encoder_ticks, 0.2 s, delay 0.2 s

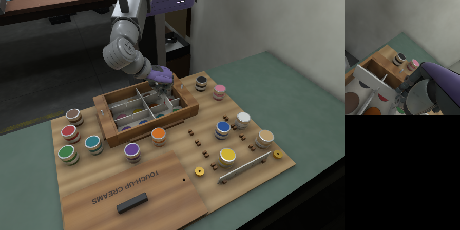R joints 30 80 143 35 -101 -118, 564 -187 903, -2 6 -100, 3 100 6, 0, tips 15 41 122, 24 54 121, 7 55 122, -8 28 67, -17 31 58. Torso joints 700. Base. Camera 1060 -397 1384, -59 30 -75, 45 89 0
2393,2963,143,2443,895,709,0,15,41,122,24,54,121,7,55,122,-8,28,67,-17,31,58,700,0,0,2048

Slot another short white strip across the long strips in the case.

2394,2936,148,2440,917,694,0,18,60,113,22,45,118,6,45,117,-8,29,63,-16,31,59,700,0,0,2048
